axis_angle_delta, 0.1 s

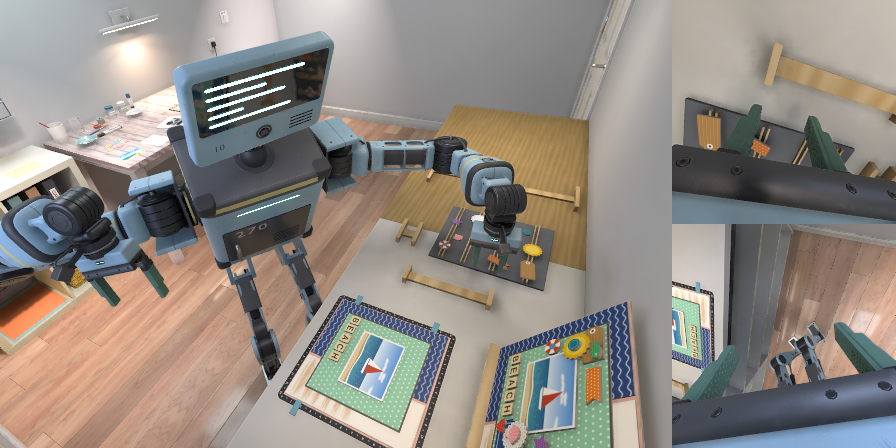R 302 -338 246, 22 13 -97, -48 -85 -22, 110. L 508 458 94, 0 0 -100, -77 -64 0, 50. Base. Camera 958 -168 819, -71 32 -63, 46 89 -7

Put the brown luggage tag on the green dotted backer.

right position: 0.0 0.0 0.0
left position: 0.7 6.1 -0.6; rotation: 0.70 -0.06 0.71 0.7
base: 0.0 0.0 0.0
